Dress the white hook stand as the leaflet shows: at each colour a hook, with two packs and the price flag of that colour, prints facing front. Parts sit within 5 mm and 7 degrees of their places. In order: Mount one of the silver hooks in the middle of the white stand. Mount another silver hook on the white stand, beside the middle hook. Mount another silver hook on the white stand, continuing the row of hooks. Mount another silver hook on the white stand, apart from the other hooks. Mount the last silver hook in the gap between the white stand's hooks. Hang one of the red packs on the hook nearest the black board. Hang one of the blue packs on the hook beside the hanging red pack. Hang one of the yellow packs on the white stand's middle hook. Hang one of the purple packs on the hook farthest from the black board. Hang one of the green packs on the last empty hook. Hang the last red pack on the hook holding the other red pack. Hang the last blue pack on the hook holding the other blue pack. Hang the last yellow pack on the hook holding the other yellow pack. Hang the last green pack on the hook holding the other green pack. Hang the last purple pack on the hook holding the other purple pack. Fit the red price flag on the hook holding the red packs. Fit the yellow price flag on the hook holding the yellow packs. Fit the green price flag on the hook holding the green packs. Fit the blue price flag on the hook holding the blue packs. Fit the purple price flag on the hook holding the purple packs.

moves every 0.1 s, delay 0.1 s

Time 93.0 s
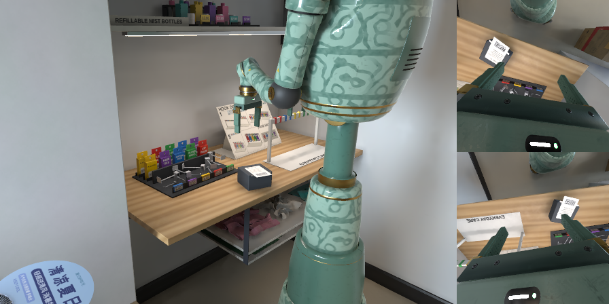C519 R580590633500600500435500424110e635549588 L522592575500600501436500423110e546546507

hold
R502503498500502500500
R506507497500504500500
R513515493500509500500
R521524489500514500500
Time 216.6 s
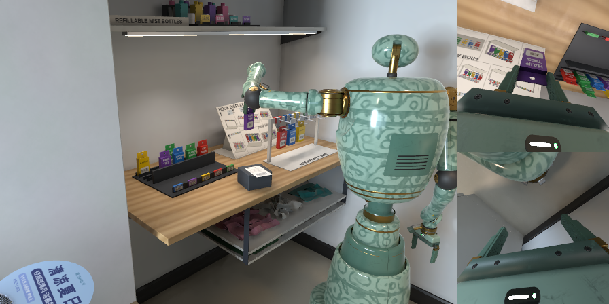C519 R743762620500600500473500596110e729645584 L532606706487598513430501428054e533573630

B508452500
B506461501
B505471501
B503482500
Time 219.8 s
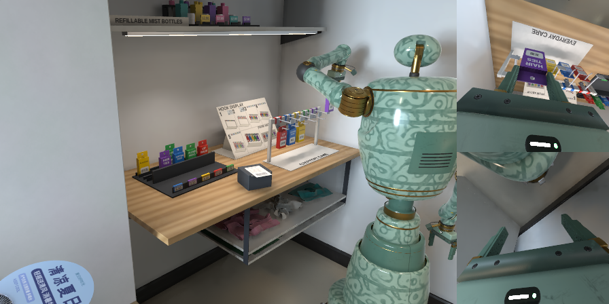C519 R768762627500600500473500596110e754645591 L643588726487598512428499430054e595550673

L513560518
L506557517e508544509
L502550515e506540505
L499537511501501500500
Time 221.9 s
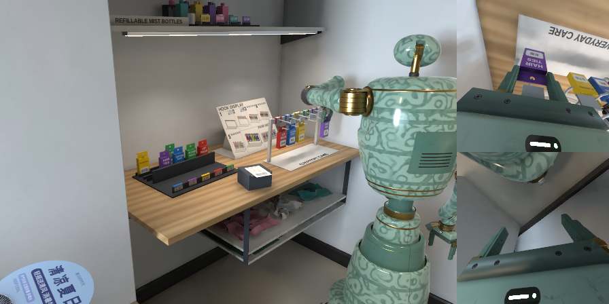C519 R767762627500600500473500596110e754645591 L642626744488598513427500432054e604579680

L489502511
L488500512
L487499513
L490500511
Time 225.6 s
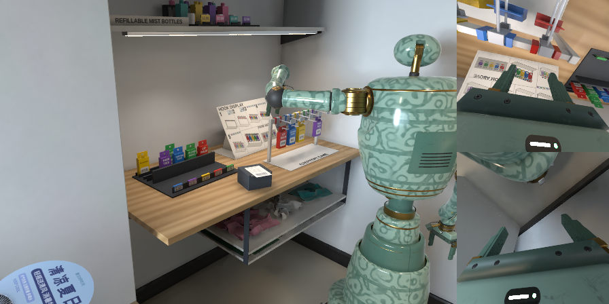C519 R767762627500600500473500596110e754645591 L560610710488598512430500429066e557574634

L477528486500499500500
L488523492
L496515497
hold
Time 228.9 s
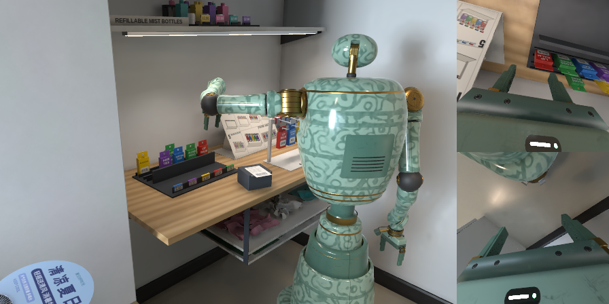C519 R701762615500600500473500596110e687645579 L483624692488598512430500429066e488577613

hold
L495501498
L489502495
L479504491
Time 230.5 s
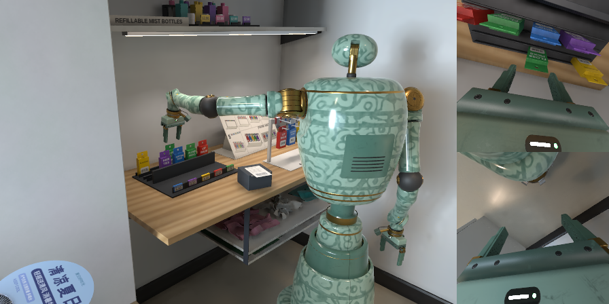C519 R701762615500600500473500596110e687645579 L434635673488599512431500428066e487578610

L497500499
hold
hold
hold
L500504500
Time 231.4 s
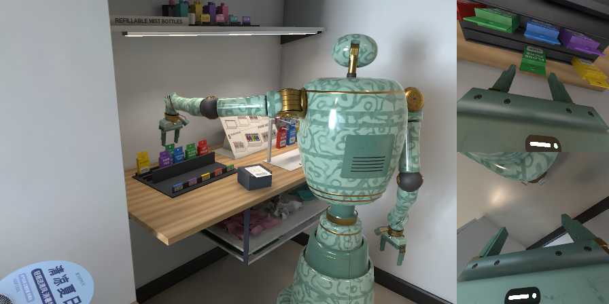C519 R701762615500600500473500596110e687645579 L433640673487598513431501428066e488580612

L500515500
L500508500
L500503499
hold
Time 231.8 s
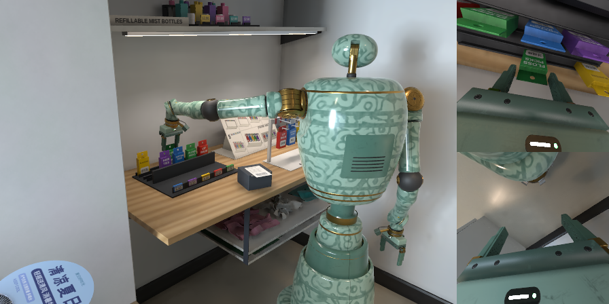C519 R701762615500600500473500596110e687645579 L432646673487598513431501428066e489583613

hold
L501500500500500501481
hold
L500499500500500500500
hold
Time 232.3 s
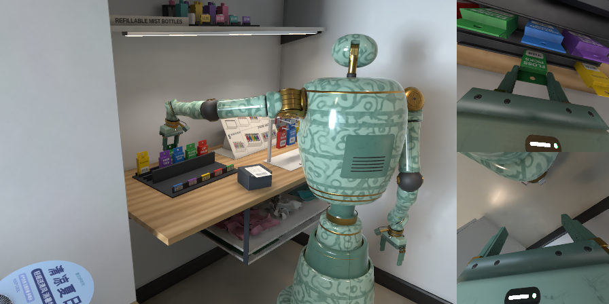C519 R701762615500600500473500596110e687645579 L433646673486598513431500428055e488582612

hold
L500500500500500500490
hold
hold
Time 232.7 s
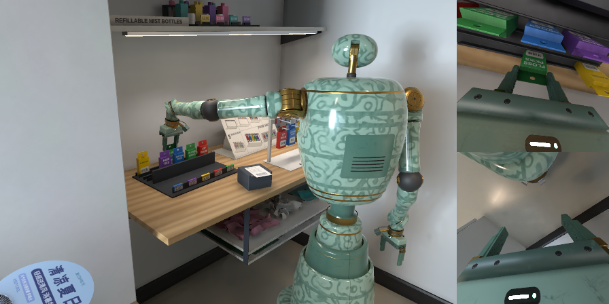C519 R701762615500600500473500596110e687645579 L432646673487598513431500428055e489583613

L501493500
L501485500
L500473499
L501462499
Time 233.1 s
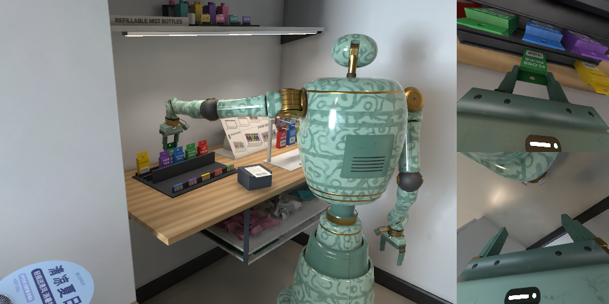C519 R701762615500600500473500596110e687645579 L433643673487598513431500428054e488582612

L505453499
L511449498
L520451496
L529456493500501499500
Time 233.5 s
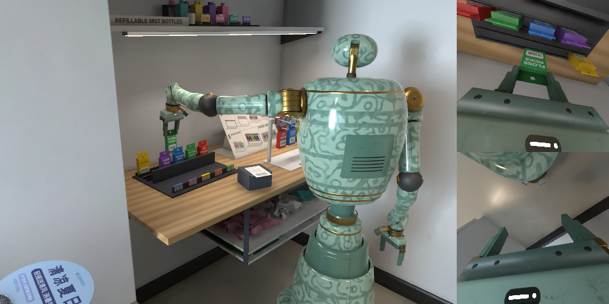C519 R701762615500600500473500596110e687645579 L435624672486598513431500428054e487576608

L537464491
L544472490
L550480490
L552485491
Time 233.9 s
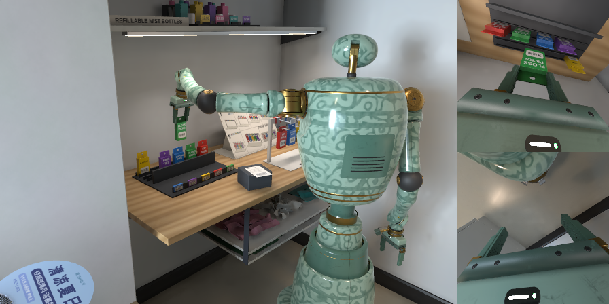C519 R701762615500600500473500596110e687645579 L450608669486598514430500428054e486570596

L554491494499501498500
L554497499
L550505506
L543511512
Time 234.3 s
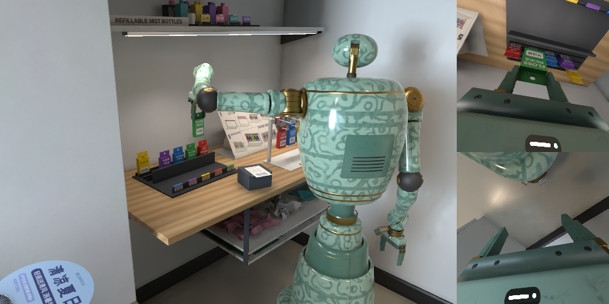C519 R701762615500600500473500596110e687645579 L472604666486598514430500429054e486568589

L530513513
L518510510
L508506505
L503502502
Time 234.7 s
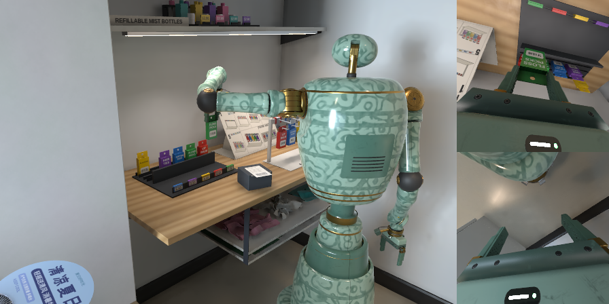C519 R701762615500600500473500596110e687645579 L485609671487598513430500429054e486569593

L501500500
hold
hold
B499495500
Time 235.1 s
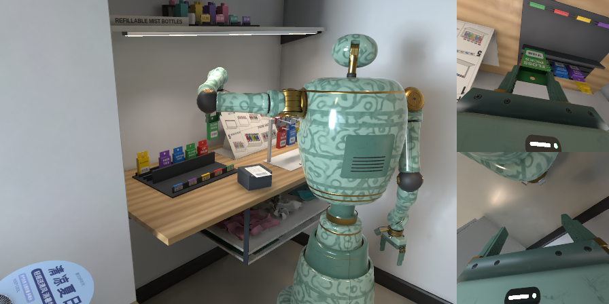C519 R701762615500600500473500596110e687645579 L486609671488598513429501429054e486570593

B497486500
B495476500
B494466500
B492459500
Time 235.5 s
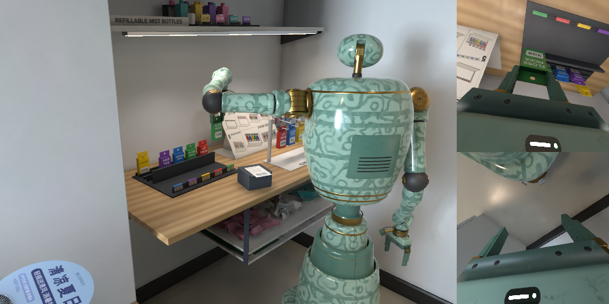C519 R709762614500600500473500596110e693645579 L493609670488598513429501429054e491570593

B491454500
B490451499
B490450499
B491451500
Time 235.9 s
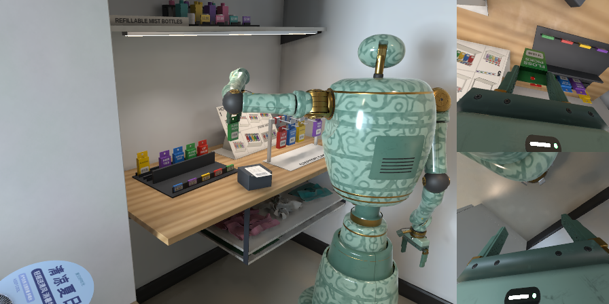C519 R729762612500600500473500596110e712645577 L514609668488598513429501429054e511570591

B492456500
B492462500
B494470500
B496480500
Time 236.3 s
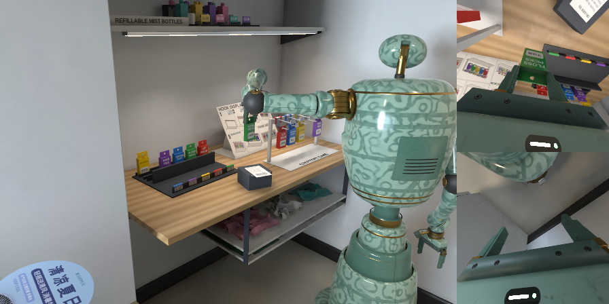C519 R747762610500600500473500596110e732645575 L532609667488598513429500429054e530570589

B498490500
hold
hold
hold
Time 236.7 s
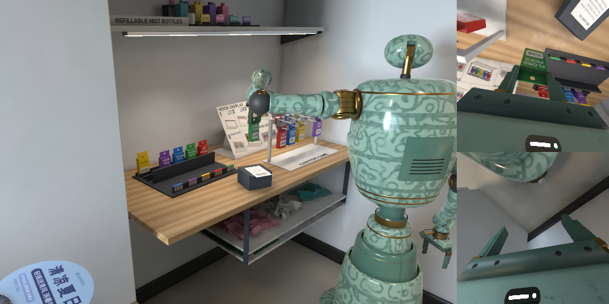C519 R751762610500600500473500596110e737645574 L536609666488598513429501429054e535570589

hold
L507500500
L515501499
L528501499
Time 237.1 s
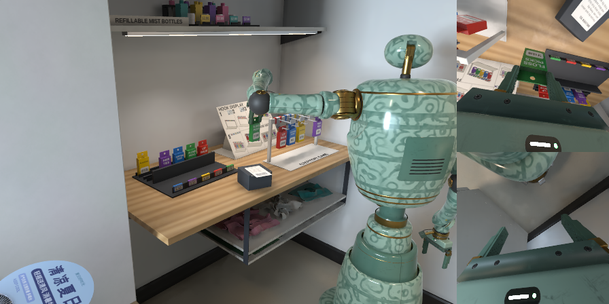C519 R751762610500600500473500596110e737645574 L538609666488598513429501429054e535570589

L540501499
L549502499
L554503498
L556503500499501499500
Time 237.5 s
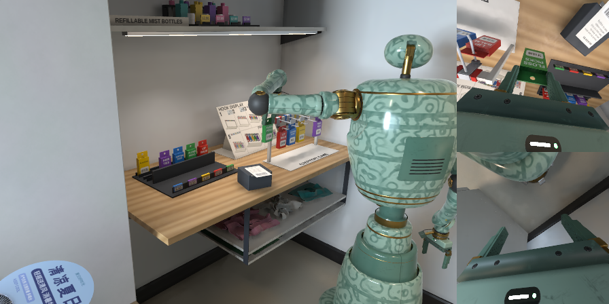C519 R751762610500600500473500596110e737645574 L555610666487598513429500429054e535571592

L556503504
L555505510
L553505515
L551505522500501500500
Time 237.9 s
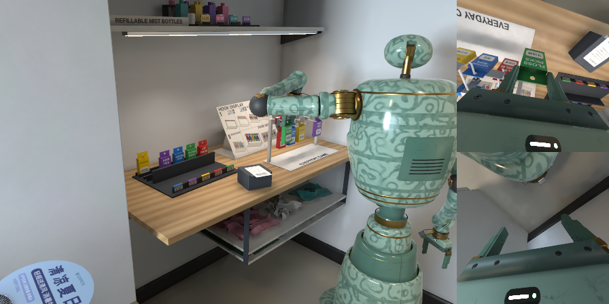C519 R751762610500600500473500596110e737645574 L579612668488598512429500430054e537576607

L548506528
L544506534e525499551
L540506537e529498547
L538506539
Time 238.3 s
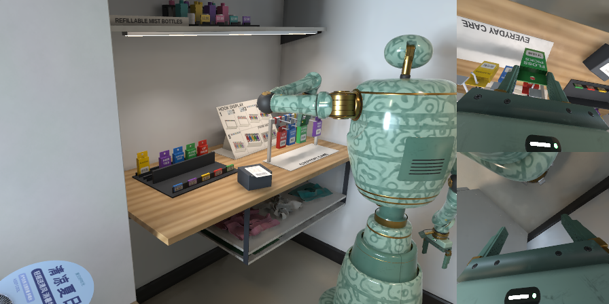C519 R751762610500600500473500596110e737645574 L597615679487598512429499430054e547578630

L538507540
L538507541501501500500
L537507542
L536506542e543511531
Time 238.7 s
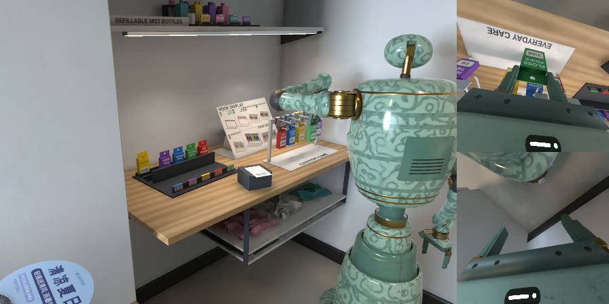C519 R751762610500600500473500596110e737645574 L615618698487599512428499431054e562579648

L535506542
L532506542
L527504539
L518503529
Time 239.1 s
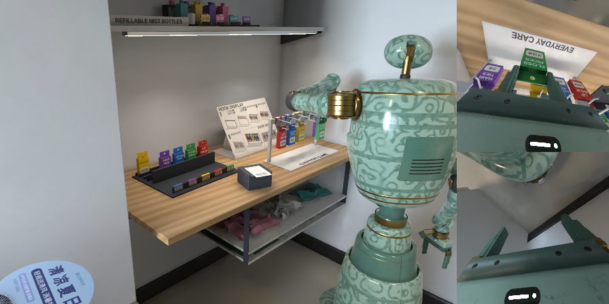C519 R751762610500600500473500596110e737645574 L629620713487599511428499431054e582582661

L510501518
L503501509501501499500
L500500505
hold
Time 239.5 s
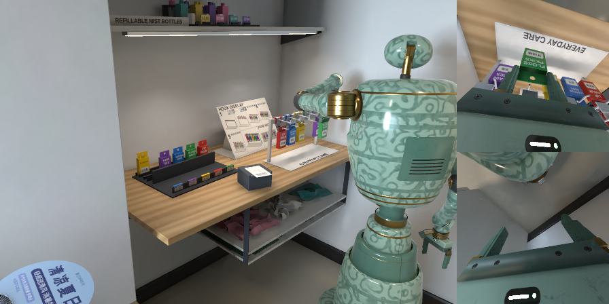C519 R751762610500600500473500596110e737645574 L634621722488598512428500431054e592583664

hold
hold
hold
L500500500
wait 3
L498501501
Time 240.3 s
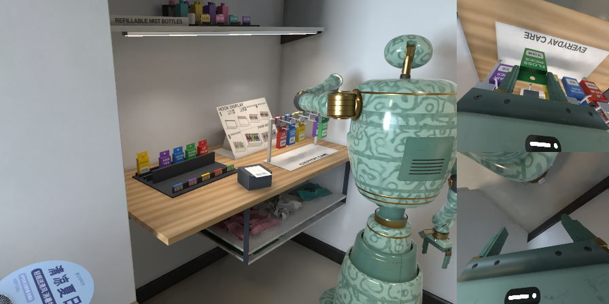C519 R751762610500600500473500596110e737645574 L634621723488599512427500431054e593583664

L495503503
L491506507501500501500
L489508509
L488508510
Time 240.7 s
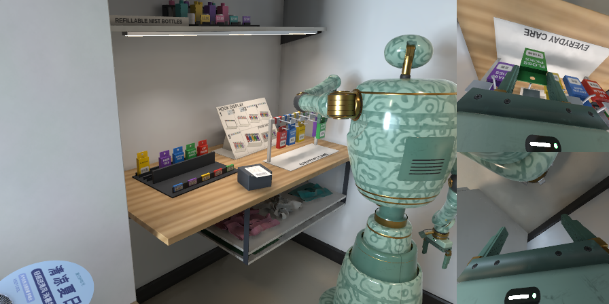C519 R751762610500600500473500596110e737645574 L632623725487598513427500431054e592584664

L488507510501500500500
L489506510
L489505510
L490504511
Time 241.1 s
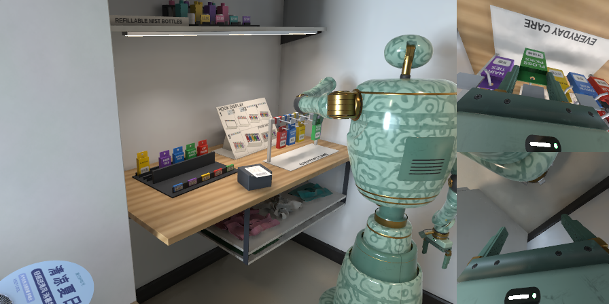C519 R751762610500600500473500596110e737645574 L627626729488598513428500431054e593586664

L489502512
L488500513
L487499513
L490499510
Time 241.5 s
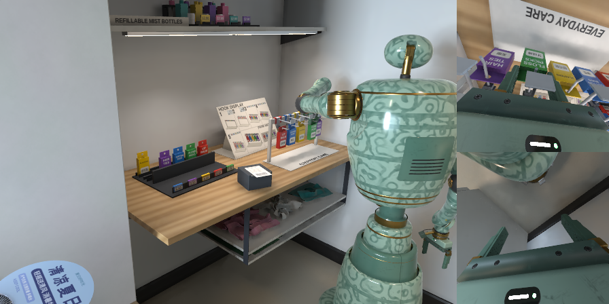C519 R751762610500600500473500596110e737645574 L622627735488598513427500431054e595586664

L494499506
L496499503
L498500501
hold
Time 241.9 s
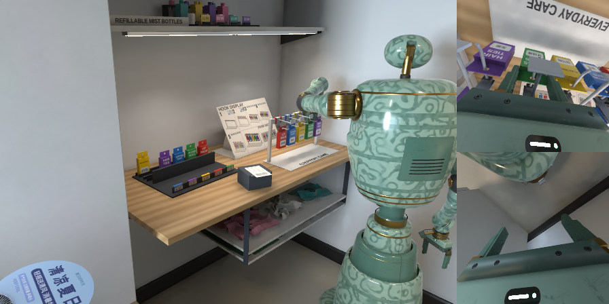C519 R751762610500600500473500596110e737645574 L619627738487598514427500431054e596584665

hold
hold
L500499500
L500499500500500500512
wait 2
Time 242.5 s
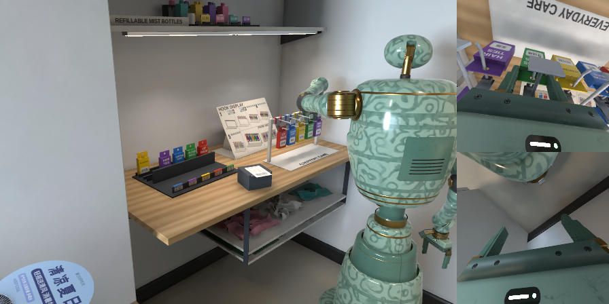C519 R751762610500600500473500596110e737645574 L619627738487598514427500431062e596584665

hold
L500499500
L500493500
L500485499
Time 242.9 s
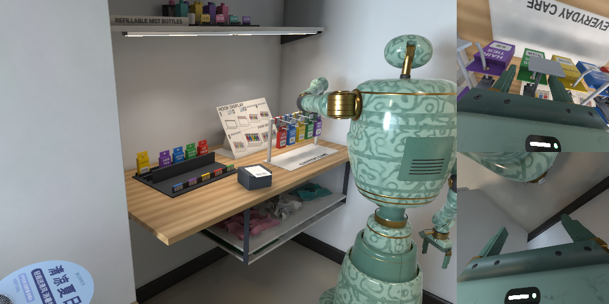C519 R751762610500600500473500596110e737645574 L619627738487598514427500431066e596584665

L500472499
L499459500
L497450499500499500500
L493448497
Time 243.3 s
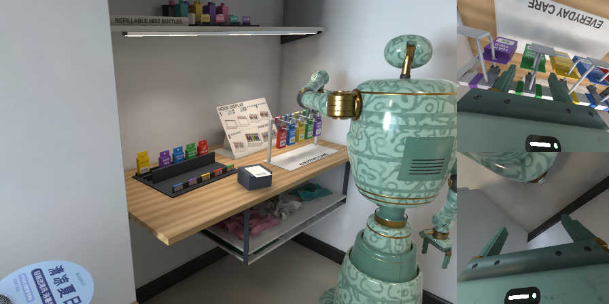C519 R751762610500600500473500596110e737645574 L619616738488598514427501431066e597578666

L483455493
L472466489499499500500
L460483484
L452499481
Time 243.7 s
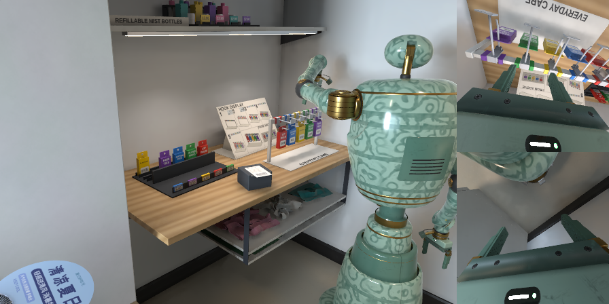C519 R751762610500600500473500596110e737645574 L612597735487598514428500430066e592568665

L449511480499499500500e457515481
L449516480e460519478
L451518480499499500500e463519476
L451519479e466517476
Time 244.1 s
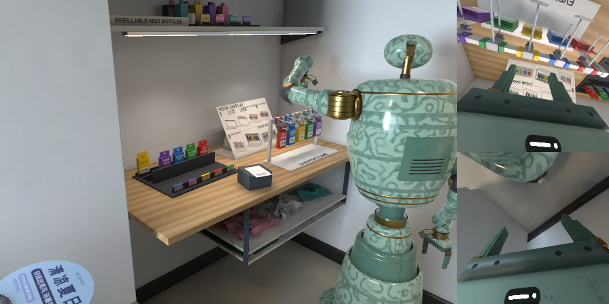C519 R751762610500600500473500596110e737645574 L594598728487598513429500430066e574573657

L451519480499499500500e470516475
L450518480e473515474
L452520481500499500500e476516474
L454524481
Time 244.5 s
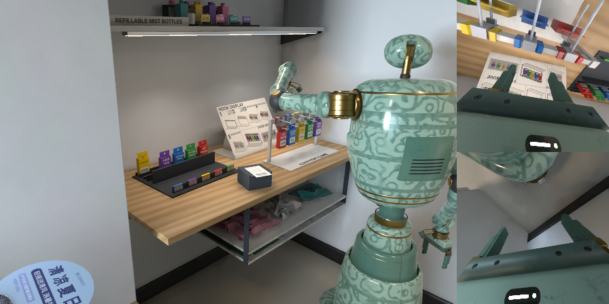C519 R751762610500600500473500596110e737645574 L570607719487598513430500429066e561580646

L461530484499499500500
L469532488
L482528492500499500500
L493520496
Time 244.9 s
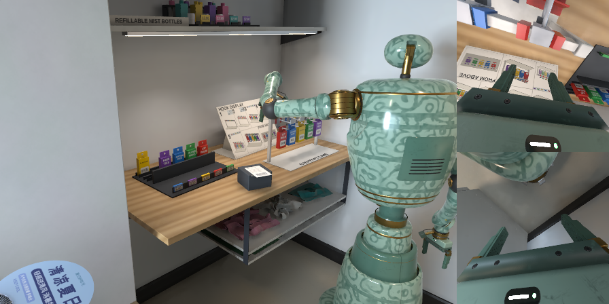C519 R751762610500600500473500596110e737645574 L553620712487599512431500428066e553587637

L499510499
hold
hold
hold
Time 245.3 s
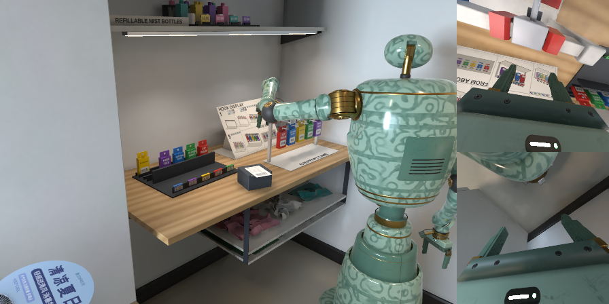C519 R751762610500600500473500596110e737645574 L551625712488598512431500428066e553590635

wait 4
B500501500
B499506500
B498512500
L499500499 B497519500
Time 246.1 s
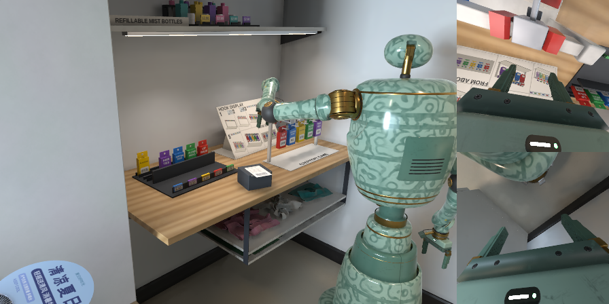C519 R750762610500600500473500596110e736645574 L551625712487598512431500428066e552590635

B496525500
B494531500
B494536500
B493541500
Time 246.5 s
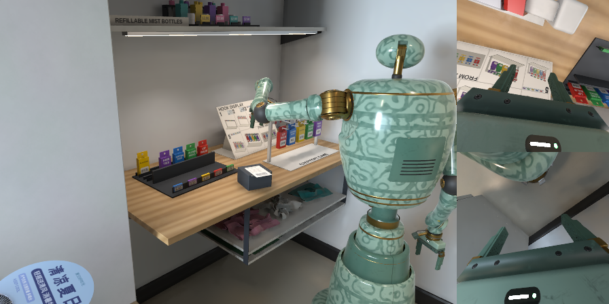C519 R742762607500600500473500596110e726645571 L542625709487598512431500428066e542590632

B492545500
B492547500
B492549501
B492550501
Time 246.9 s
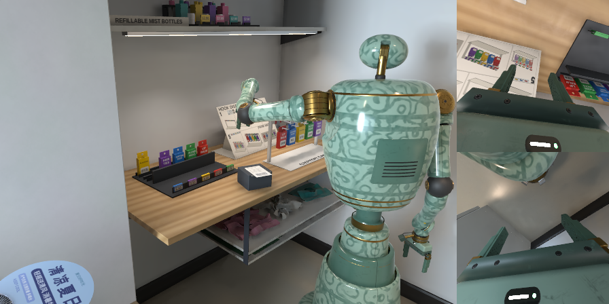C519 R721762602500600500473500596110e708645566 L522625704487598512431500428066e523590627

B492551500
B492550500
B492548500
B492544500
